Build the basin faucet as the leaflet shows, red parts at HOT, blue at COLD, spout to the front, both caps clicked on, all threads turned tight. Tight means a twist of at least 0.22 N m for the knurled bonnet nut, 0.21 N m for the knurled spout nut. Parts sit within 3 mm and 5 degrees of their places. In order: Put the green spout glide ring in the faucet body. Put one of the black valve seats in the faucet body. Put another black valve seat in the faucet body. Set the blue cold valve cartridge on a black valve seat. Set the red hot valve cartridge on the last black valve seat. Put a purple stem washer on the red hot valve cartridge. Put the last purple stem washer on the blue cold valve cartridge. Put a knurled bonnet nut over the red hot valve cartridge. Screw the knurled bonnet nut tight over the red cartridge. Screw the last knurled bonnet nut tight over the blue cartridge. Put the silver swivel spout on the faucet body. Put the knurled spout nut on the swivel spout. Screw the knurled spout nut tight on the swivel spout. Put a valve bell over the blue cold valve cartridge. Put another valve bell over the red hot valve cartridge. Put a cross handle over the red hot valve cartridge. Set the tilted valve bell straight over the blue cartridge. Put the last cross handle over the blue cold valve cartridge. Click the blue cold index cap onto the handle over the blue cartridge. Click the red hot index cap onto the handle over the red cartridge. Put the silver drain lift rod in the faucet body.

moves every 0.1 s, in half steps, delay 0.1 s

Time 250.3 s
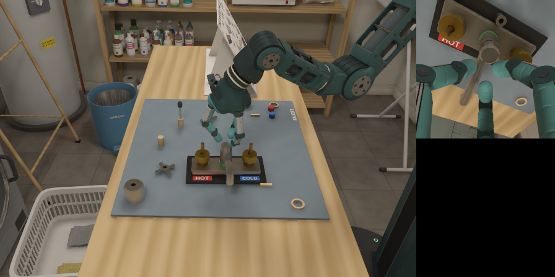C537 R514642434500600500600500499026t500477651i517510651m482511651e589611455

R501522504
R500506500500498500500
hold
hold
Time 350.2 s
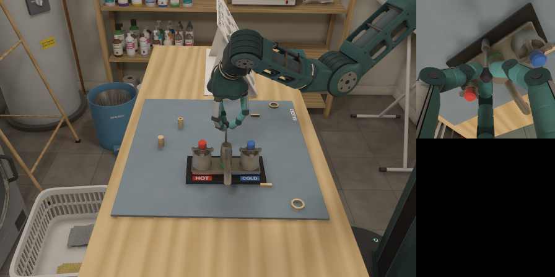C537 R513640446500600500543500410010t500487652i512507651m489507652e579606452

hold
hold
R500500500
hold
R500502500
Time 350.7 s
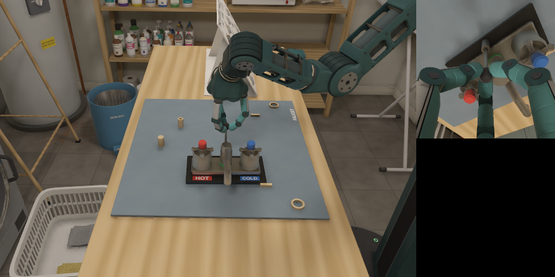C537 R513641446500600500543500410010t500487652i512507651m489507652e579607452

R500512500
R500524500
R500530500
R501528502t500505497i493496496m507496496
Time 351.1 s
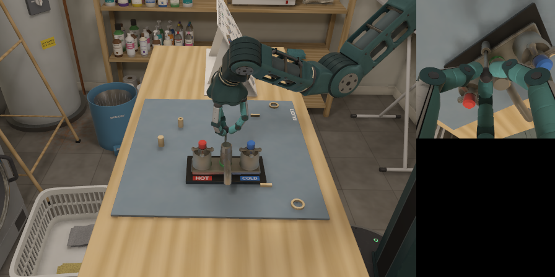C537 R513645446500600500543500410010t500487652i512507651m489507652e579607452

R500518500t500502499i498498499m503499499
R500508500t500499500i501500500m499500500
Rt500499500i501501500m499501500
Rt500498500i502501500m498501500
Rt500498500
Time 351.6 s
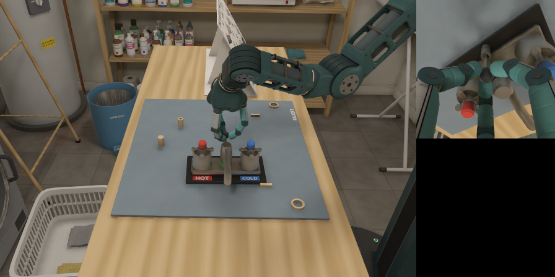C537 R513648446500600500543500410014t500485652i514508652m487508652e580608452

hold
Rt500498500m498501500
Rt500498500i501501500
hold
Rt500499501i501501501
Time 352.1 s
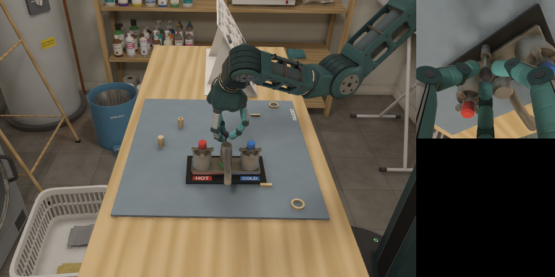C537 R513648446500600500543500410018t500483652i515509652m485509652e580608452

hold
R500498500
Rm499500500
hold
